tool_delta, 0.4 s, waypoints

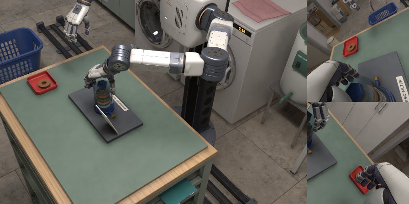R -286 909 1332, 0 100 0, -56 0 -83, 66, tips 15 6 124, 21 87 125, 4 88 126, -12 88 122, -28 90 109. L -169 966 1071, 0 100 -1, 85 -1 -52, 82, tips 15 2 124, 21 -95 126, 3 -95 125, -13 -94 122, -28 -95 107. Base. Camera 2024, 2 70 72, 100 -3 0

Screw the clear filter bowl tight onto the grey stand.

R500501500500500500499t500500500i500500500m499500500r500500500l501500500 L500499500501501423499t500500500i500499500m500500500r500500500l500499499 B500499500
